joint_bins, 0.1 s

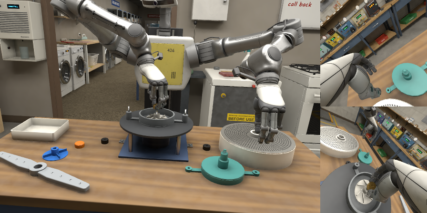R joints 115 50 -103 109 -98 42 -123, 550 5 982, 0 -1 -100, 82 58 0, 19, tips 15 31 134, 25 67 135, 6 66 135, -11 47 60. L joints 96 74 -103 107 66 -47 66, 722 325 962, 0 0 -100, -100 0 0, 49, tips 13 -18 134, 26 -83 136, 7 -84 136, -11 -44 71. Torso joints 631. Base. Camera 1382 57 1245, -95 -5 -31, -6 100 4

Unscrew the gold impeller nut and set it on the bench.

128 128 128 128 129 128 127 10 128 128 128 128 128 128 128 128 128 128 128 128 128 128 128 128 128 128 128 121 128 128 128 128 128 128 128 128 128 128 128 128 128 128 128 128
